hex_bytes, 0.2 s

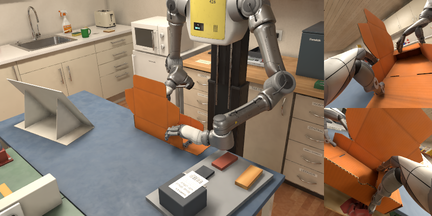R -50 696 1316, -20 96 -19, -67 -28 -69, 104, tips 8 -16 129, 25 104 137, 7 114 135, -11 113 131. L 22 715 1098, -57 70 43, 74 66 -10, 58, tips 13 -16 131, 24 -90 136, 7 -90 135, -11 -91 131. Base. Camera 1592, -3 45 89, 100 6 0

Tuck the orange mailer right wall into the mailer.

7C279E8E28E26F57F60098008008007F984D7EA8008008008008008007FF8047FC8008008004FF800800800800800800800800800800800800800800800
